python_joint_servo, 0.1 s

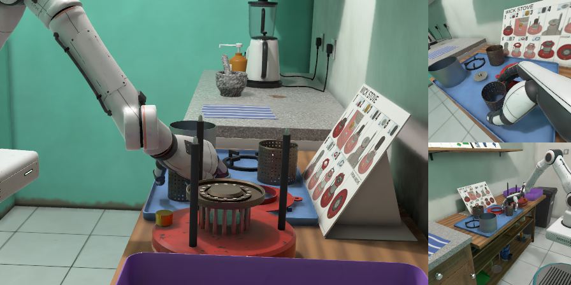R joints 21 36 101 45 76 -93, 615 34 54, -28 64 -72, 91 41 0, 92, tips 21 10 177, 34 123 178, 9 123 178, -14 57 94, -30 56 84. Torso joints 446. Camera 901 -1369 492, -15 96 -24, 99 16 3
arm.servo_j([0.369, 0.624, 1.764, 0.777, 1.319, -1.631])
arm.gripper.move(0.092)
arm.move_thumb(0.021, 0.010, 0.177)
arm.move_index(0.034, 0.123, 0.178)
arm.move_middle(0.009, 0.123, 0.178)
arm.move_ring(-0.014, 0.057, 0.094)
arm.move_little(-0.030, 0.056, 0.084)
torso.move(0.446)

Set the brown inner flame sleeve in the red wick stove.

arm.servo_j([0.341, 0.546, 1.822, 0.795, 1.200, -1.620])
arm.move_little(-0.030, 0.055, 0.085)
